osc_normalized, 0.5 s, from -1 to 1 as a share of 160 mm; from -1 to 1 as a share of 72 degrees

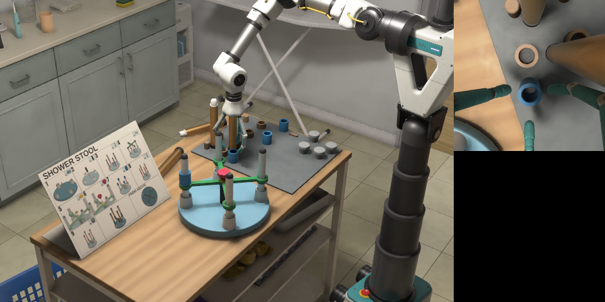R 278 -599 78, 0 1 -100, -81 58 0, 60, tips 0 -36 200, 31 18 200, -32 18 200. Base. Camera 1709 920 1383, -57 -62 -54, -74 68 0

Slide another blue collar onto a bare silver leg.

[-0.005, -0.014, -0.211, -0.004, -0.005, 0.007, 0.31, 0.000, 0.000, 0.000, 0.000, 0.000, 0.000, 0.000, 0.000, 0.000, 0.000, 0.000, 0.000]
